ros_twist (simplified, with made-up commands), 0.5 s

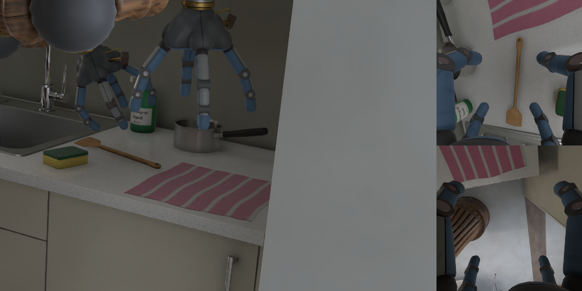R 668 -268 258, 6 5 -100, -17 -98 -6, 195, tips 0 -110 179, 109 0 179, 0 109 179, -109 0 179. L 657 215 126, 51 -1 -86, -23 -97 -12, 133, tips 0 77 179, 76 0 179, 0 -76 179, -76 0 179. Camera 209 -1531 535, 37 89 -26, 93 -35 10

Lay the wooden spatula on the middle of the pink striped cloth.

right_twist: {linear: {x: 0.000, y: 0.000, z: 0.000}, angular: {x: 0.00, y: 0.00, z: 0.00}}
right_gripper: {position: 0.195}
right_thumb: {thumb_x: 0.000, thumb_y: 0.000, thumb_z: 0.000}
right_index: {index_x: 0.000, index_y: 0.000, index_z: 0.000}
right_middle: {middle_x: 0.000, middle_y: 0.000, middle_z: 0.000}
right_ring: {ring_x: 0.000, ring_y: 0.000, ring_z: 0.000}
left_twist: {linear: {x: 0.021, y: 0.028, z: -0.038}, angular: {x: 0.01, y: 0.24, z: 0.00}}
left_gripper: {position: 0.106}
left_thumb: {thumb_x: 0.000, thumb_y: -0.027, thumb_z: 0.000}
left_index: {index_x: -0.031, index_y: 0.000, index_z: 0.000}
left_middle: {middle_x: 0.000, middle_y: 0.031, middle_z: 0.000}
left_ring: {ring_x: 0.031, ring_y: 0.000, ring_z: 0.000}
